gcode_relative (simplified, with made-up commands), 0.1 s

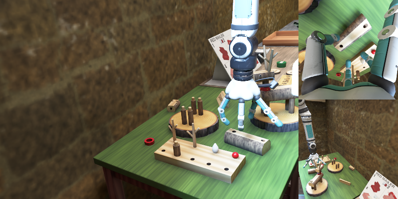R 354 10 98, 4 0 -100, 30 95 1, 78, tips 0 -47 146, 112 -36 130, 27 37 147, -27 38 146, -112 -36 130. Base. Camera 33 832 544, 61 -70 -36, -78 -61 -13

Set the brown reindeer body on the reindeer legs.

G91 G1 X-4.1 Y-0.2 Z-3.5 A-0.1 B0.5 C2.3 S78.7
